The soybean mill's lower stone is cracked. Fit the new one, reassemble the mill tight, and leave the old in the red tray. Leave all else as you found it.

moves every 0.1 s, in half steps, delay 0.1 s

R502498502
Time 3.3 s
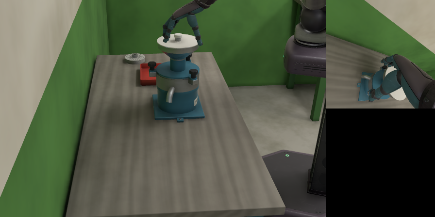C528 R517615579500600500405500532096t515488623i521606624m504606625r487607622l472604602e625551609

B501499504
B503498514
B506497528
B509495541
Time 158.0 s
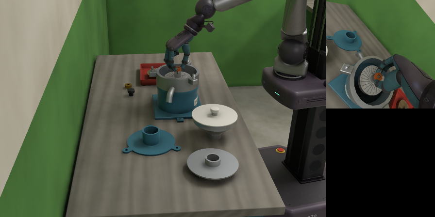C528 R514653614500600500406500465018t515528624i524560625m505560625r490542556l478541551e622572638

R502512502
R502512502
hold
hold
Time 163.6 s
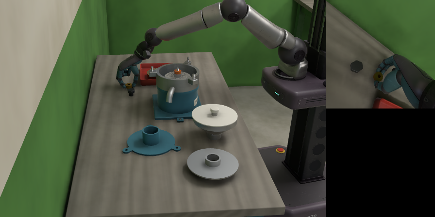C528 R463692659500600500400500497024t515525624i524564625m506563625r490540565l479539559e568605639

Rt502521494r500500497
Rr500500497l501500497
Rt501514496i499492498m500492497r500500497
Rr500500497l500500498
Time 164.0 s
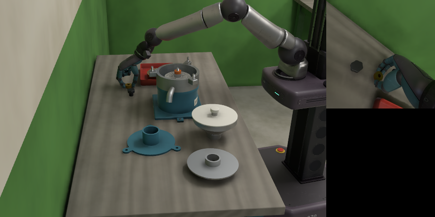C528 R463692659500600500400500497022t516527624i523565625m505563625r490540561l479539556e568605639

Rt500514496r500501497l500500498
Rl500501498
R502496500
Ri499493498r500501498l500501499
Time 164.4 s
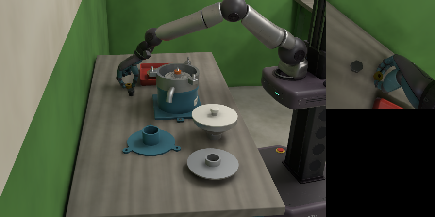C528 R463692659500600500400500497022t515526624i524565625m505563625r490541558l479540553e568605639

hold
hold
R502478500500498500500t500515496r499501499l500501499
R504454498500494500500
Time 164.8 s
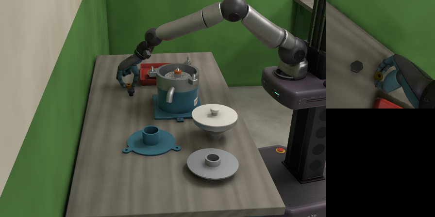C528 R463692659500600500400500497022t515526624i524565625m505563625r490541556l479541552e568605639

R514422489500480500500
R525404479500464500500
R542396464500448500500t500516496i499492498r500501500
R556398451500438500500t500518495i499491497m500491496
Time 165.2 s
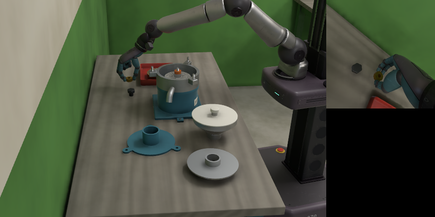C528 R465682657500600500401500487022t515526624i524565625m505563625r490542556l478542551e572599641

R565404441500430500500t501520494i499490497m500490496e551444530
R571412437500426500500t501521494e547454526
R575422434498424500500i498490497e541462524
R579428432498422498500
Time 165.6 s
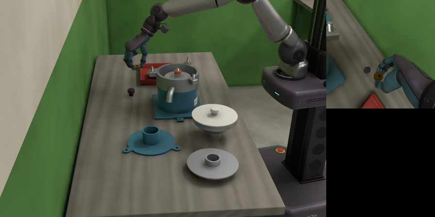C528 R475665648500600501413500450022t514527624i524564625m506563625r490543556l478542551e581589647

R581434430498422498500
R581438428500422498500
R585444426500422500500
R589448424500424500500
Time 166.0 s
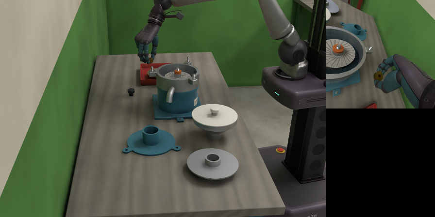C528 R489653636500600500445500417022t514527624i524564625m506563625r490543556l478542551e587583651

R592454420498426498500
R592462418498432498500
R585478424500442498500
R573496435500454498500
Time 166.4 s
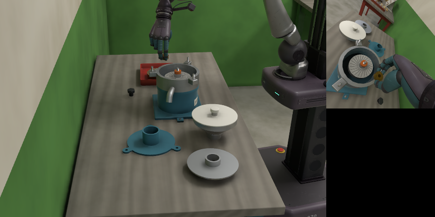C528 R504645623499600500486500401022t514527624i524564625m506563625r490543556l478542551e592580651

R550516458500470498500
R529528477500482498500
R512526491t501514496i499493498m501493497
hold
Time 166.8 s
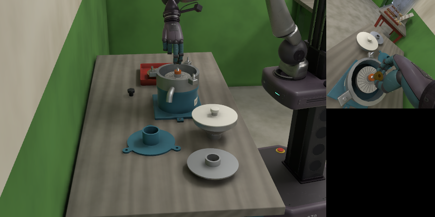C528 R514646614500600500508500400022t514527624i524564625m506563625r490543556l478542551e595579650

hold
hold
hold
R502500502t501516496m499492497e500502492
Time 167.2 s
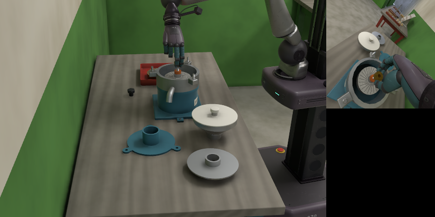C528 R515648614500600500509500400023t514526624i524564625m507563625r490543556l478542551e594579650

R502502500
R502506500t501517496i499492498
R502508502
R502510502
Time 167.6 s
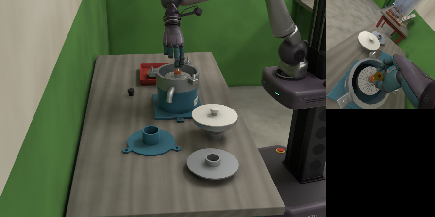C528 R515649614500600500509500400022t514526624i524564625m506563626r490543556l478542551e594579649

R502510502
R502510500
R500510502498506500500
R502506502500536500500
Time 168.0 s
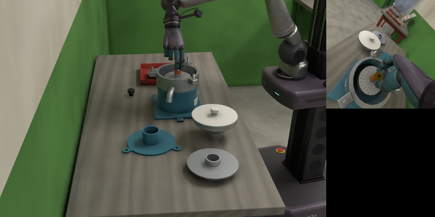C528 R515651614500600500509500400022t514526624i524564625m506563626r490543556l478542551e594580649

R502502502500570500500
R502502502500594502500t503518495i498492497m500491496
R502502502500604502500t504520494i498491497m500490496
R502500502500606500500t504522494i498490497m499489496
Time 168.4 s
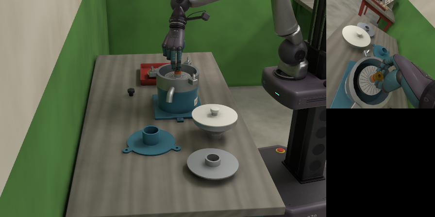C528 R515652614500600500469500405022t513526624i524563625m507563625r490543556l478542551e602576649

R504500502500600500500
R504500500500572502500t504522494
hold
R502500500
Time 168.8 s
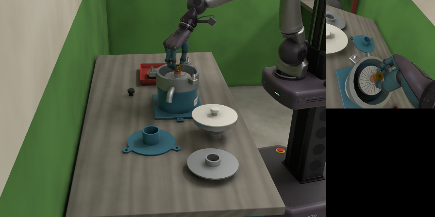C528 R515652614500600500425500433022t514527624i523564625m506563626r490543556l478542551e615571648

hold
hold
R491500480t503516496i499492498m500492497
R478498461t501506499i500497499m500497499
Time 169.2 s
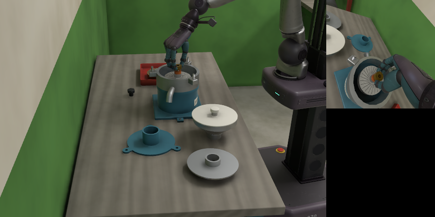C528 R514652614500600500424500435022t514526624i523564625m506563626r490543556l478542551e616571648

R474498451t500500499i500502500m500502500
R476500453t501503499i500508501m500507501
R474500467t501509499i500509501m500508501
R469500483t500507499i500513500m500515500r500498504l500500503
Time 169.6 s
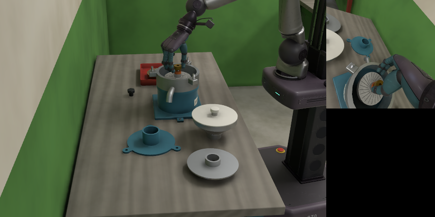C528 R512652607500600501424501435042t516508625i523566625m506565625r490543556l478542551e613572645

R466500502t497507499r500499504l500499503
R469498513t495504499i500507500r500499507l501498506
R475498525t492505499m501502500r500499505l500499503e482506493
R481498533t489503499r500499505l500500503
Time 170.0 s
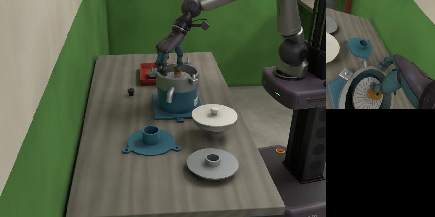C528 R507652605500600500424500436045t523518624i523577625m506578625r490541562l478540556e609574643

R496500536500500500500t488497499r500500502l500500502
R508502536t489492500r500500502
R519502527t493489501
R527500517t497487502
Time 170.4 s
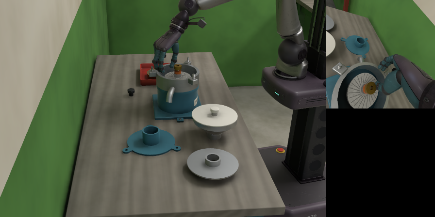C528 R505652610500600500423500436039t509524622i523578625m507578625r490540566l478540558e608574643

R530500505t502487502l501499501
R530500495t505490501
R525500483t508494501
R517498475t509498501
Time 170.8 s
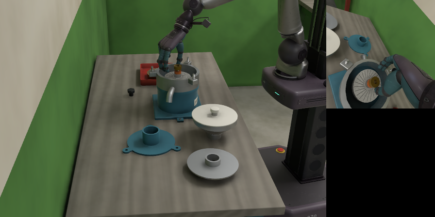C528 R510652611500600500423500436054t507509624i523578625m507578625r490540566l479539559e611573645

R505498472t508503501
R495498472t508506500
R483498477t506510500
R475498485t503513500
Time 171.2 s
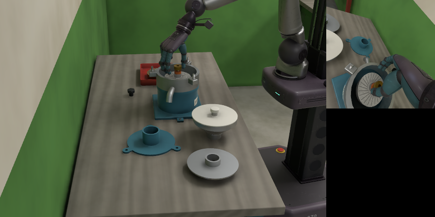C528 R511652607500600500423500436060t517503624i523578625m507578625r490540566l479539559e612573644

R472498499t500514500
R470498511t496513500
R477498523t493509499
R483498531t490505499
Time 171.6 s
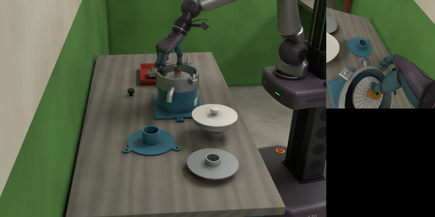C528 R507652605500600500423500436045t524518624i523578625m507578625r490540566l479539559e609574642

R496500536t490500500
R508500536t490494501
R517500527t492490501
R527502519t495486501
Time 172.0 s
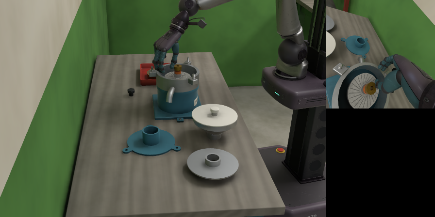C528 R505652610500600500423500436035t513528623i523578625m507578625r490540566l479539559e608574643

R530502507t499484502
R532500495t503484502
R525500483t508488501
R517498475t511494501
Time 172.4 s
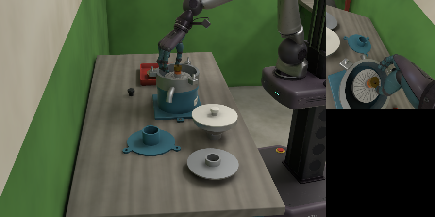C528 R510652611500600500423500436052t505511624i523578625m507578625r490540566l479539559e611573645

R505500472t511500500
R497498472t509505501
R485498479t507509500
R477498487t504512500
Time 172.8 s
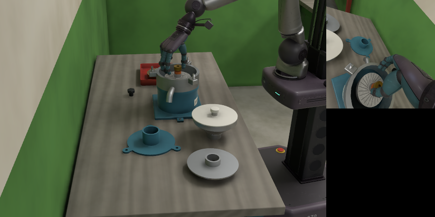C528 R511652607500600500424500436060t517503624i523578625m507578625r490540566l479539559e612573644

R472498497t500513500
R470498509t496513500
R477498523t493511500
R483498533t491507500
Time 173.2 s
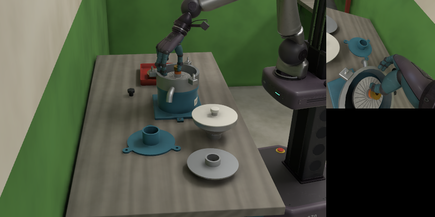C528 R507652605500600500423500436047t525516624i523578625m507578625r490540566l479539559e609574642

R496498536t489502500
R506500534t488495500
R517502527t490490501
R527502519t493487501
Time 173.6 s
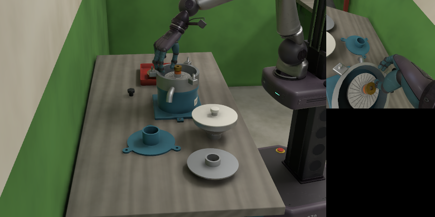C528 R505652610500600500423500436035t514528623i523578625m507578625r490540566l479539559e608574644

R530502507t498484501
R532502497t502484501
Rt506487501
R514498493t509493501
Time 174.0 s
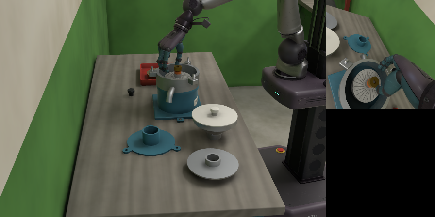C528 R510652612500600500423500436051t505512623i523578625m507578625r490540566l479539559e611573646

Rt510499501
Rt507502501
Rt506505501
Rt503507500
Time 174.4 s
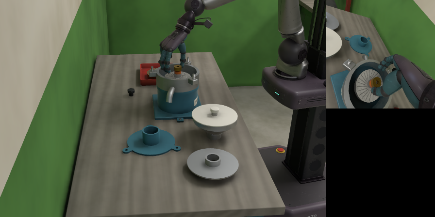C528 R511652611500600500424500436057t516506624i523578625m507578625r490540566l479539559e612572646

Rt502508500
Rt501509500
Rt501510500
Rt501512500
Rt500513499
Rt500514499
Rt500514499
R500498494t500515499
R501498486t500516499
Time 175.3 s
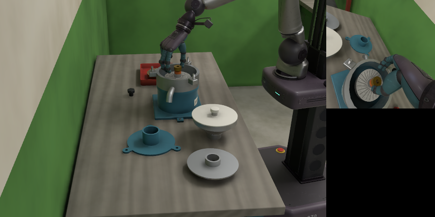C528 R511652611500600500423501436054t516509625i523578625m507578625r490540566l479539559e612572646

R501500478t500517498
R497500472t501518498
R489500470t501520498
R479498477t500521498
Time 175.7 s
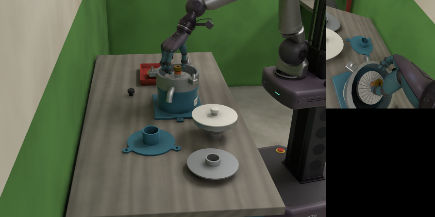C528 R512653608501600500423501436054t518509624i523578625m507578625r490540566l479539559e612572645

R471498489t496519498
R472500503t495509498
R477500513t497499500
R483498521t499489502e486508495
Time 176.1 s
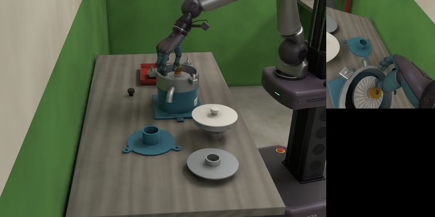C528 R507653606500600500423500436033t515530622i523578625m507578625r490540566l479539559e609574643

R489498527t500487502
R497500528t500489501
R507502530t499488501
R519502527t498486501
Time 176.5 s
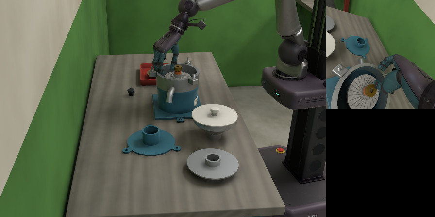C528 R505652609500600500423500436037t516526623i523578625m507578625r490540566l479539559e607575643

R529502519t499483501
R534502506t502481501
R534502494t505483501
R527500483t508490501
